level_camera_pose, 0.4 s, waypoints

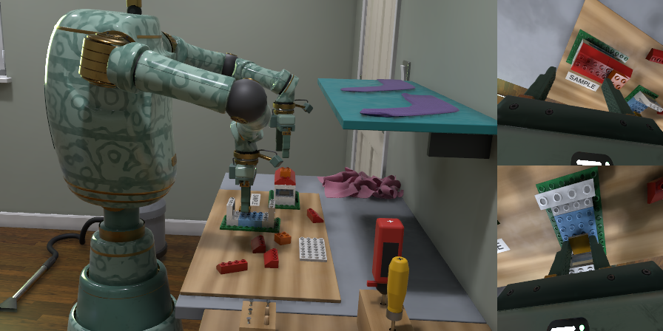R 4 486 1427, 1 100 0, -9 0 -100, 31. L 116 392 1694, 0 100 1, 17 1 -98, 78. Base. Camera 551, 1 25 97, 100 -2 0
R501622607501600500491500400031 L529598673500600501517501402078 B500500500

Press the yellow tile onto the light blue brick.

R501622607501600500490500400000
